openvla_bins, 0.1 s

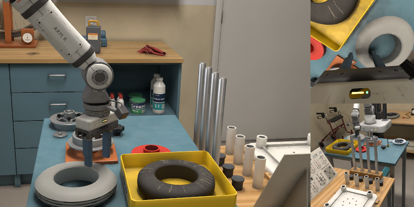R -150 140 1086, -4 95 30, -57 23 -79, 58. Base. Camera 534, 4 -95 -30

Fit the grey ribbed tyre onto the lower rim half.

128 133 131 128 128 128 134 128 128 128
